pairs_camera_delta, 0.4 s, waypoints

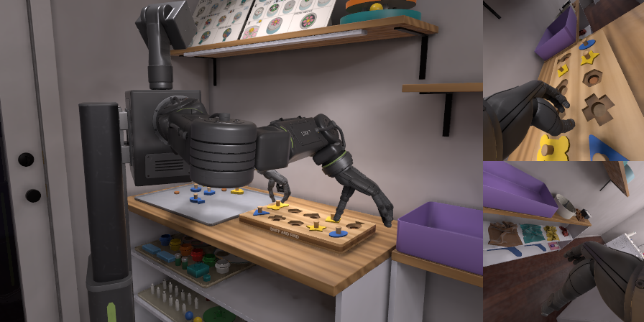R 252 121 796, 1 98 18, 98 3 -21, 81, tips 13 -10 103, 18 89 104, 3 90 105, -11 90 102, -24 88 86. L 137 143 1402, 1 98 18, -98 -3 22, 20, tips 13 -23 104, 20 -56 105, 5 -56 105, -9 -33 55, -18 -33 50. Base. Camera 480, -1 -98 -18

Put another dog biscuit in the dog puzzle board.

R: position x=+0 y=+0 z=+0 | L: position x=-34 y=-20 z=+110 rotation rx=-0.4 ry=-26.5 rz=-4.6 grip=+16 thumb thumb_x=+0 thumb_y=+8 thumb_z=+0 index index_x=+0 index_y=-8 index_z=+0 middle middle_x=+0 middle_y=-8 middle_z=+0 ring ring_x=+0 ring_y=+0 ring_z=+0 little little_x=+0 little_y=+0 little_z=-1 | base forward=+0 left=+0 turn_left=+0.0
